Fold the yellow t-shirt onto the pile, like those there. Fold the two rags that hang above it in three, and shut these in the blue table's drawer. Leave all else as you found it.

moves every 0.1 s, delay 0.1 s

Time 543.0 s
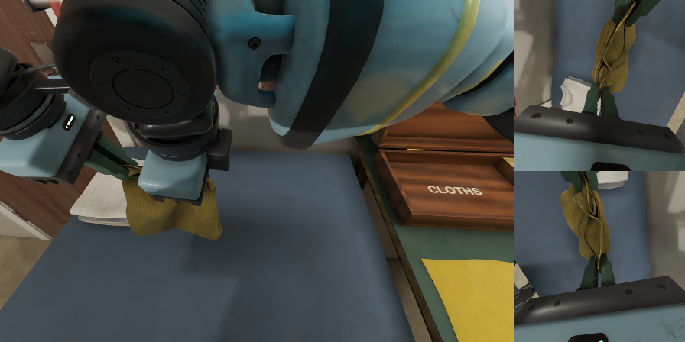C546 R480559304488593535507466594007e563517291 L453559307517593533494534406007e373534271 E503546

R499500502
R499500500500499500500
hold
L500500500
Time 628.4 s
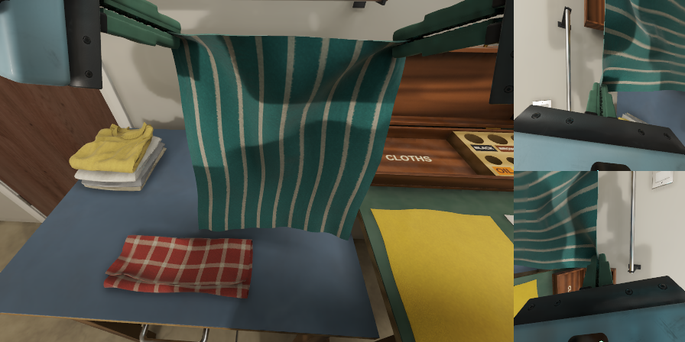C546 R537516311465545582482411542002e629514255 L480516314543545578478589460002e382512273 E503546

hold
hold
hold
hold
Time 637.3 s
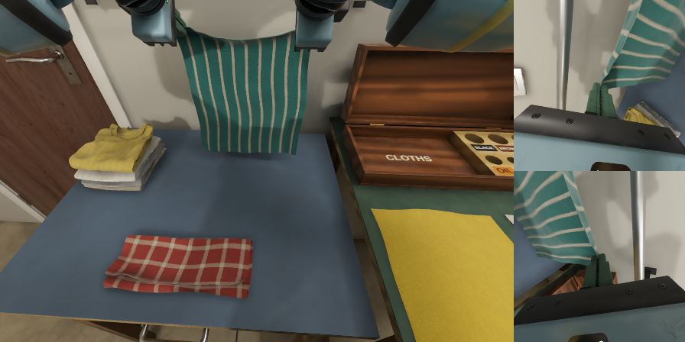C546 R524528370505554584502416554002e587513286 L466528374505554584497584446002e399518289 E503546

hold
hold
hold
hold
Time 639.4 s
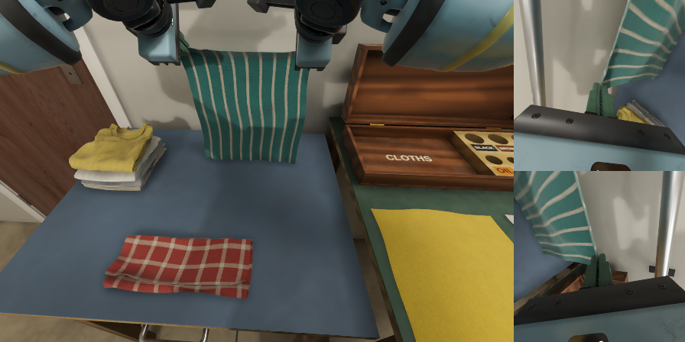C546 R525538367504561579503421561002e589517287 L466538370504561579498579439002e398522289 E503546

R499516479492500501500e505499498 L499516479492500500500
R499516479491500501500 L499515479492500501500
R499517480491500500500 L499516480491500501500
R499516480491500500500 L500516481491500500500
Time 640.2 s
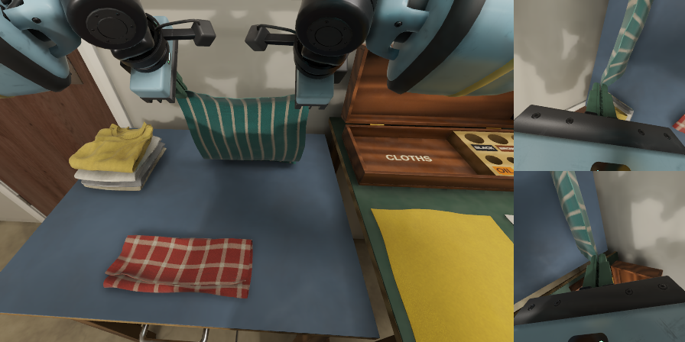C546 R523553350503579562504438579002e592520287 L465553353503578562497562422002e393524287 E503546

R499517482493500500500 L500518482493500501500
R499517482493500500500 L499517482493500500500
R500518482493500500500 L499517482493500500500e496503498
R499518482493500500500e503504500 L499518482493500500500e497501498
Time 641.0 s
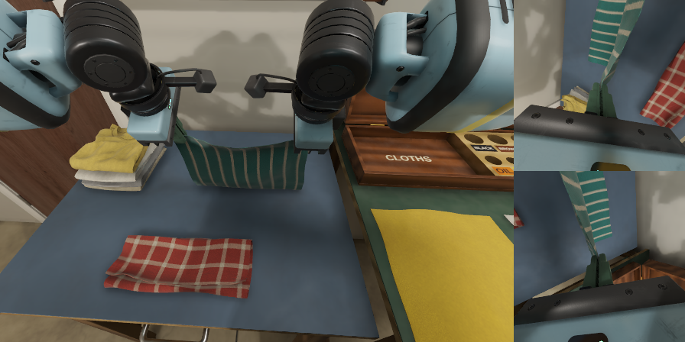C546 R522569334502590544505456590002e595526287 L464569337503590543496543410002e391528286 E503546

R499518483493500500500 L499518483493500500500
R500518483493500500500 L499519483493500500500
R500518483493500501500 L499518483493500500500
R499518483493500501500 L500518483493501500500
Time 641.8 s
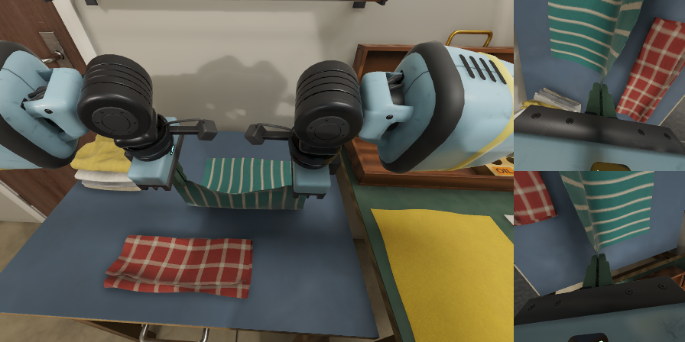C546 R522585319501597524505476597002e596535288 L463585322501597525495525403002e389536286 E503546

R499519484493500500500 L500519484493500500500
R499518484494500501500e501507500 L499519484494500500500e498505499
R499517485495500501500 L499517486494500500500
R500513487495500500500 L500513488495500500500
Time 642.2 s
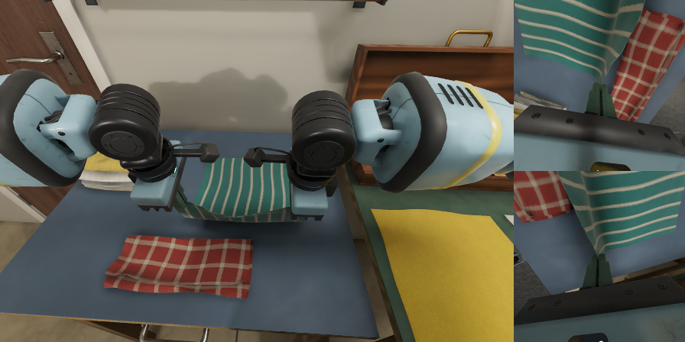C546 R521594311501599514506486599002e596538288 L463594314501599514495514401002e388538286 E503546

R500511491496500500500 L500511491496500500500
R499508494497500500500 L500508494
R500504497 L500504497499500500500
hold
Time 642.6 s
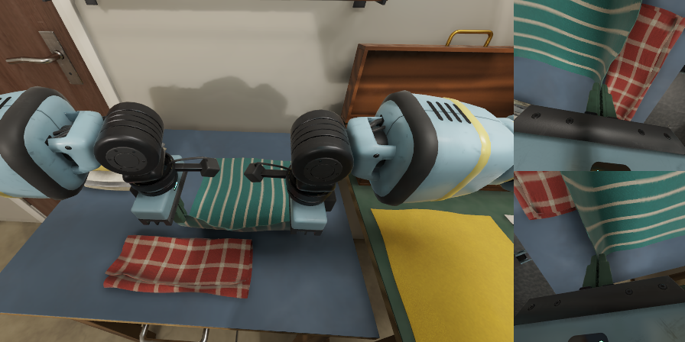C546 R521598308501600510506490599002e596541288 L463598311501599510495510401002e388540286 E503546

hold
hold
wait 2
R500500503499500500500 L500500503499500500500
R501500506498500500500 L500500506497500500500
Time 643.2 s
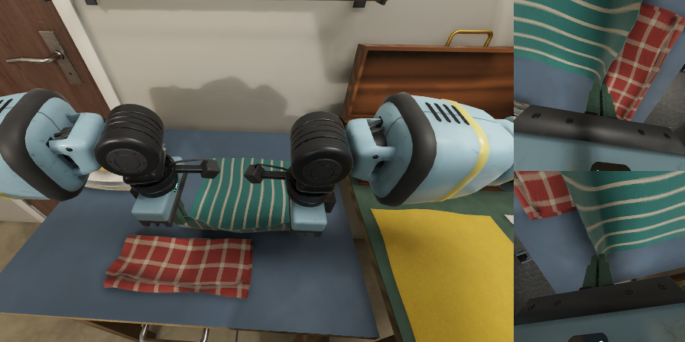C546 R521598308501600509506491599002e596541288 L463598312501600510495510401002e388540286 E503546

R502500510496500501500 L501500510496500501500
R502500514495500501500 L501500513495500501500
R503501517495500500500 L502501516495500500500
R503501518494500500500 L502501518494500500500
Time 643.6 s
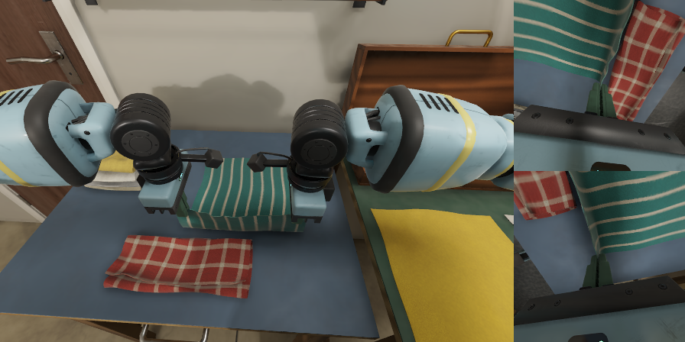C546 R522598314500600502506498600002e595542289 L464598317500600502495502400002e391541288 E503546

R503501519494500501500 L502501519493500501500
R504501519494500501500 L502501519493500501500
R504503519493500500500 L503503519494500500500
R503504520493500500500 L503505519494500500500
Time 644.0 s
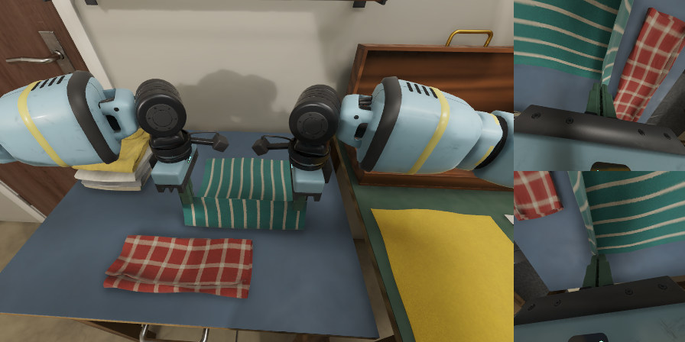C546 R524599322499600492505508600002e592544290 L465599326500600492495492400002e397542292 E503546

R503506519494500500500 L503507519493500501500
R503508518494500500500e486502504 L503507518493500501500e520502510
R503509517494500500500 L503509516494500500500e518502508
R502509516494500500500 L502510515495500500500
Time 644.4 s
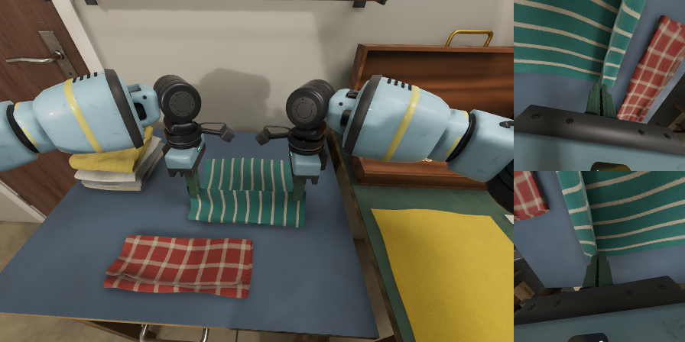C546 R525602330499598482505518598002e586545292 L466602333499598481495481402002e406544296 E503546

R502512514495500500500 L502512514495500500500
R502514513495500501500 L502514513495500500500
R502515511495500500500 L501515510496500501500
R501513509496500500500 L501514508496500501500
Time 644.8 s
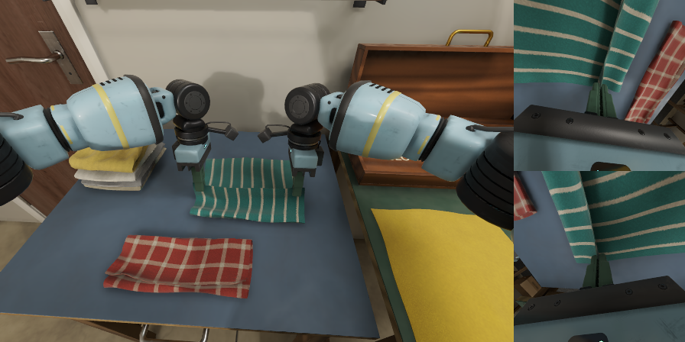C546 R526608337498596473505527596002e578549293 L467609339498596473495473404002e414547298 E503546

R500511506498500500500 L501511506497500500500
R500508503499500500500 L500508504
R500504501 L500504502499500500500
hold
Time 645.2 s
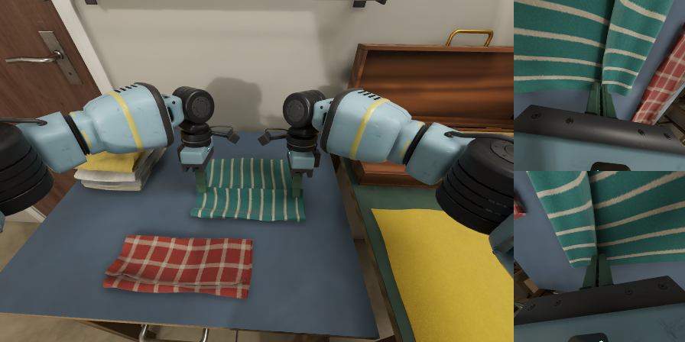C546 R526611338498596471505529596002e575551294 L467611341498595470495470405002e418550299 E503546

hold
hold
R500500500499500500500
hold
R500499501500500500510 L500500501500500500510
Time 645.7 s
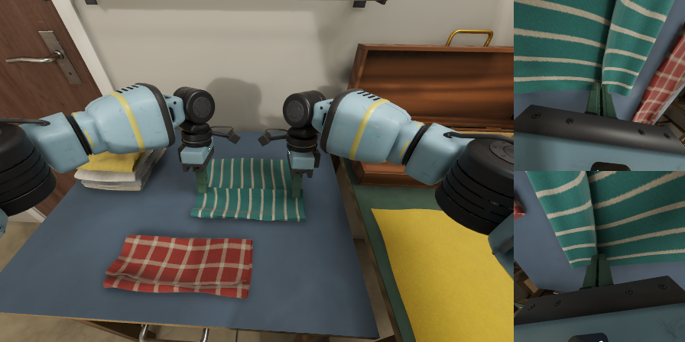C546 R526611338498595470505530595002e575552294 L467611341498595470495470405002e418550299 E503546

R500499503501500500506 L500499502501500500506
R500498505501500500507 L500498504502500500513
R501498507501500500500 L500498507502500500500
R501497508502500500512 L501498508502500500513
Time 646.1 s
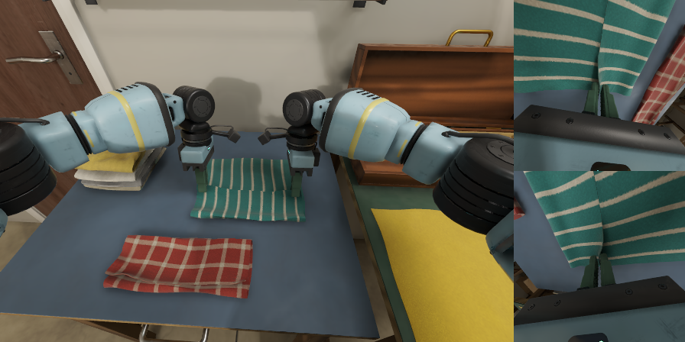C546 R526611339498596471505529596015e574551294 L467611342498596472495472404015e418549300 E503546

R500497508502500500500 L501498508502500500500
R500498507502500500505 L500497507502500500505
R500498505 L500498505502500499500
R501499504501500500500 L501499503
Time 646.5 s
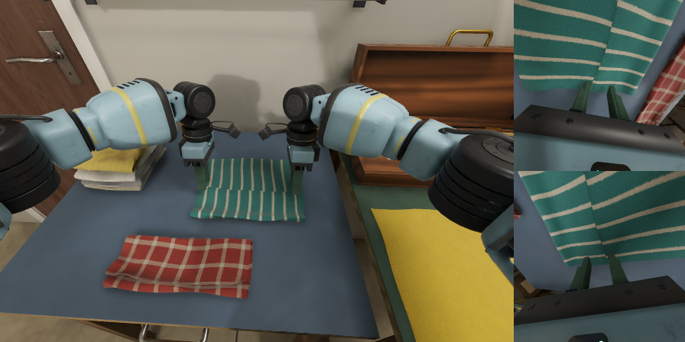C546 R527610343498597474505526596031e572550294 L467610346499597475495475403030e420549300 E503546

hold
R500500500
hold
hold
R500495505503500499500 L499494505503500500500
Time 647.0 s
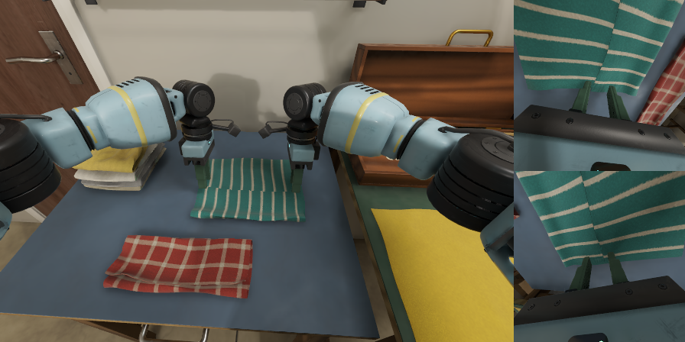C546 R527610343498597475505525597031e572550294 L468610346499597475495475403030e420549300 E503546

R500489510506500499503 L499489511506500500503
R499487516509500500500 L500487517509500500500
R500489522511500500500e499488501 L501489522510500500500e503489500
R501494525510500499500 L501494525509500500500
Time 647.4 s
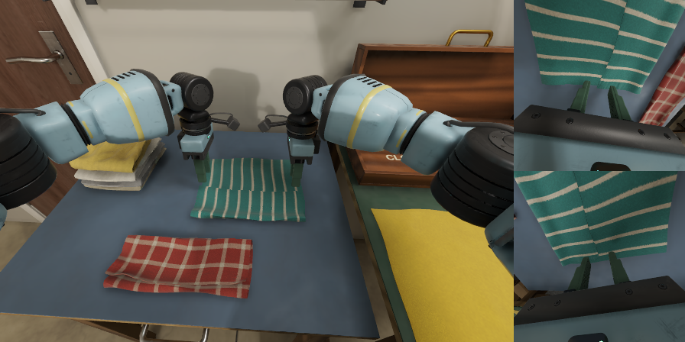C546 R527605349499599485505515599034e572546295 L468605352499599485495485401033e420545300 E503546

R501500526507500499500 L500499526507500500500
R501505528506500500500 L501505527506501500500
R501507529506500500500 L501508528506500500500
R501508524505500500500 L502509524505500500500
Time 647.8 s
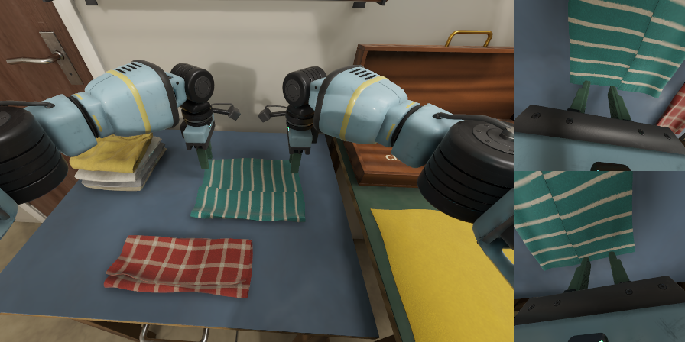C546 R527606361500600496505504600034e562547295 L468606364499600496494496400033e428546301 E503546

R500508518504500500500 L501508518504500500500
R501505510 L500505509
hold
hold
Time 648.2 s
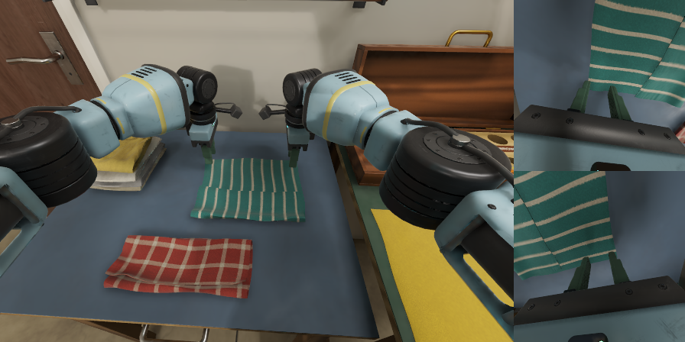C546 R528609367500600500505500600034e554548294 L468609370499600500495500400033e433548302 E503546

R500500500
hold
R500500498 L500500498 B502500500
R500500495 L500500495 B505500500
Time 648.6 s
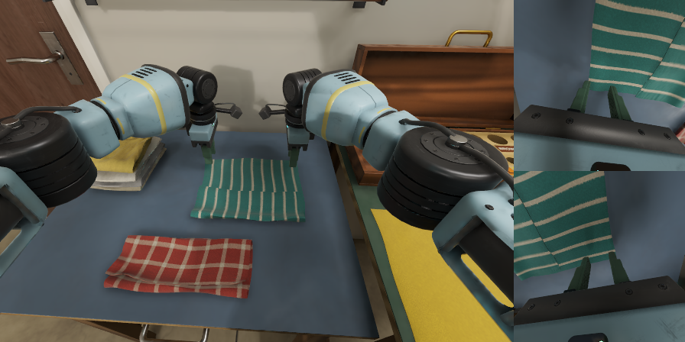C546 R528609367500600500505500600034e555548295 L468609370499600500495500400033e432548302 E503546

R500501493 L500500493 B507500500
R499501490 L500501491 B510500500
R499500488 L500500489 B511500500
R500500489 L500500489 B512500500
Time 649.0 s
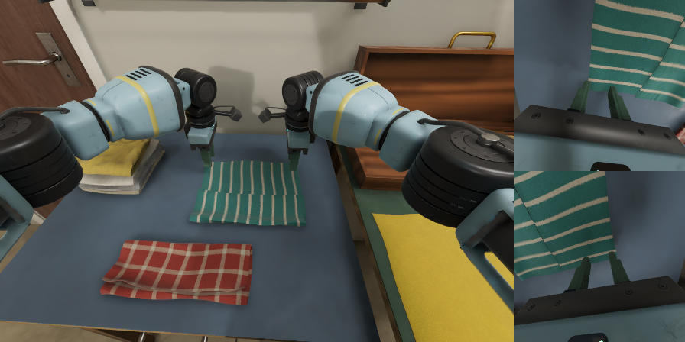C546 R527609362500600500506500600034e565548295 L468609366499600500495500400033e426547301 E503546

R500501489 L499500490e488496498 B511500500
R500501490 L499500491 B509500500
R500500493 L500500493 B507500500
R500499496 L500500496
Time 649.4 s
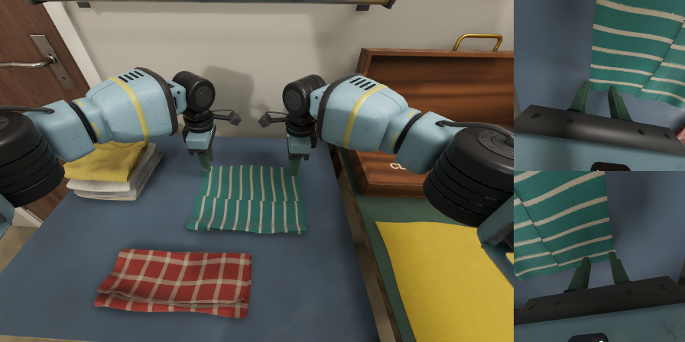C546 R527609359500600500506500600034e570548295 L468609362499600500495500400033e421546300 E503546

hold
hold
hold
hold
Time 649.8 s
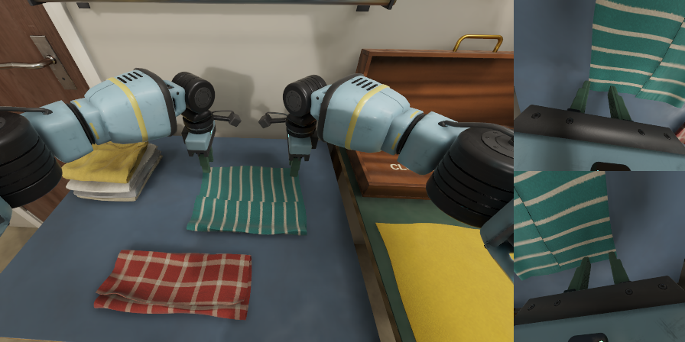C546 R527609358500600500506500600034e571548295 L468609362499600500495500400033e421547301 E503546

hold
R500503502 L500503500
R500506503 L501506500
R500508504 L501508501
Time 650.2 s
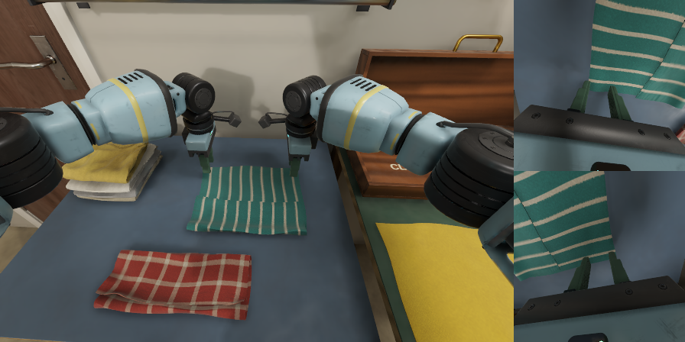C546 R527610359500600500505500600034e570549295 L468610362499600500495500400033e422547301 E503546

R500508505 L500508501
R500508505 L500507501500500499500
R499507504 L501506500
L501504500
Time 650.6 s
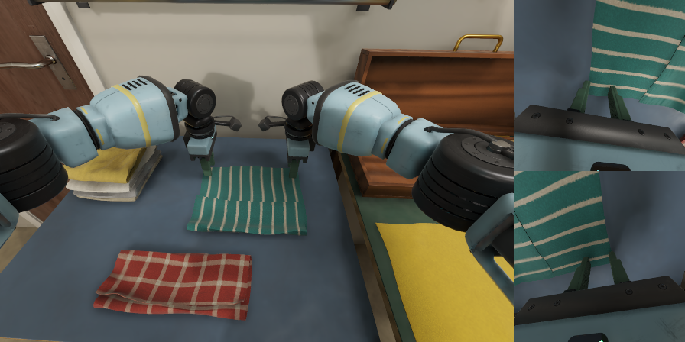C546 R527614361500600500506500600034e566551295 L468613362500600500495500400033e422549300 E503546

hold
hold
R500500500
R500501500 L500501500
R500502500 L500503500
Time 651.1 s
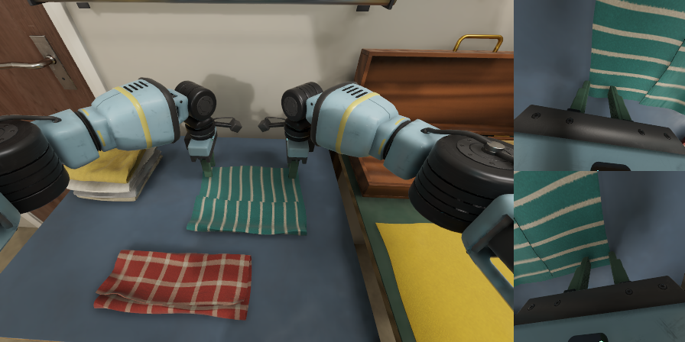C546 R527614361500600500506500600034e566551295 L468614362500600500495500400033e422549300 E503546

R500503500 L500503500
R500503500 L500503500
R500503500 L500503500
R500503500 L500503500
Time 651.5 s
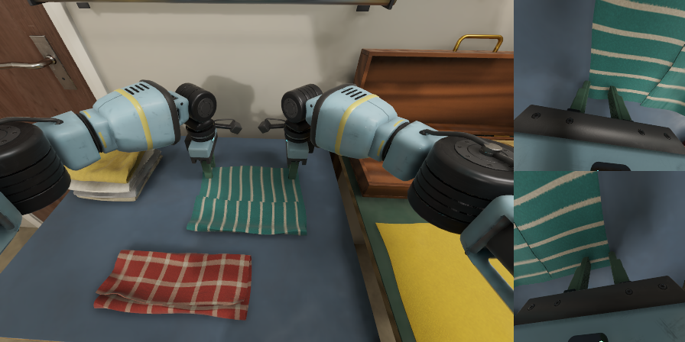C546 R527615361500600500506500600034e566552295 L468615362500600500495500400033e422550300 E503546

R500503500 L500502500
R500504500 L500503500
hold
hold
R500503500
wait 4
R500503500499500500495 L500503500500500500496
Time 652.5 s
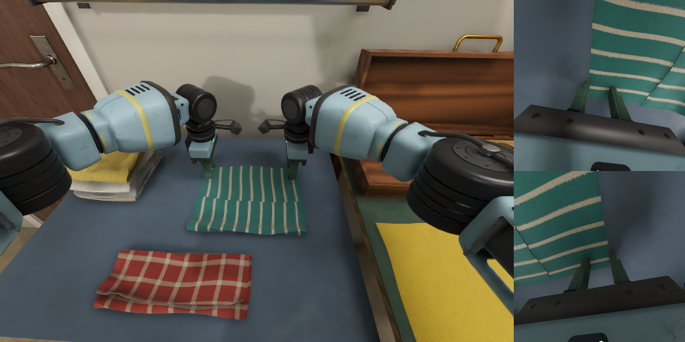C546 R527615361500600500505500600034e565552295 L468615362500600500495500400033e422550301 E503546

R500503499 L500503499
R500503498500500500495 L499503499500500500492
R500504498 L499503498
R500504498500500500494 L499503498500500500495
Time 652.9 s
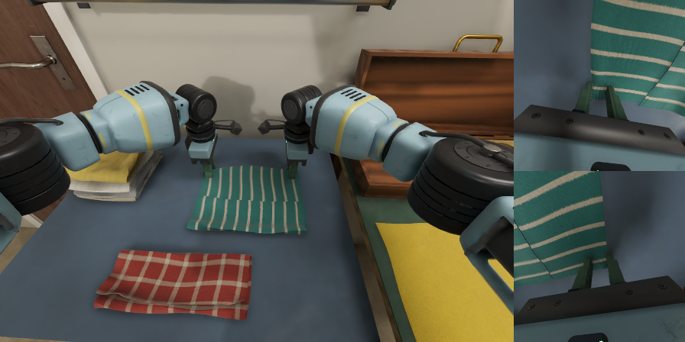C546 R527615361500600500506500600021e566552295 L468615361500600501495501400020e422550300 E503546

R500503497 L499503498
R501503498499500500495 L499503498499500500495
R501504498 L500503498
R501504498500500500494 L499503498500500501495
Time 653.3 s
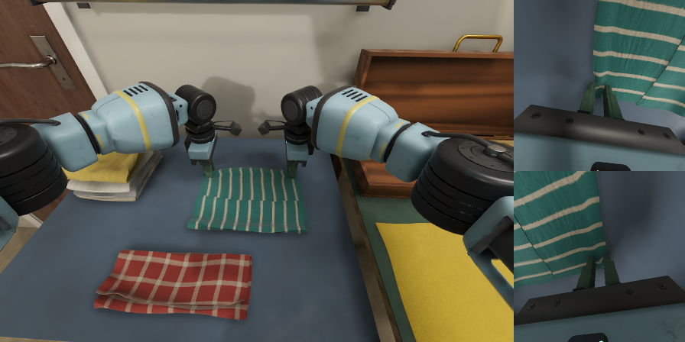C546 R527615360500600500505500600016e567552295 L468615361501600500495500400015e421550300 E503546

R501503497 L499503497
R501504497499500499497 L499503498500500500497
L499504498
R501503498 L499503498499500500495
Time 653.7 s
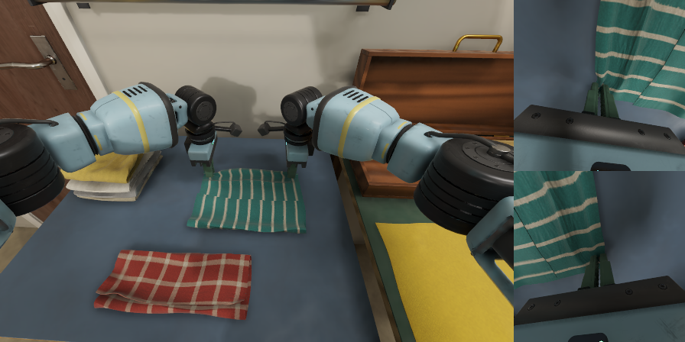C546 R527615359500600500505500600005e568552295 L469615360501600501495501400007e420550300 E503546

R501503497500500500495 L499503497
hold
R502504499
L498504499
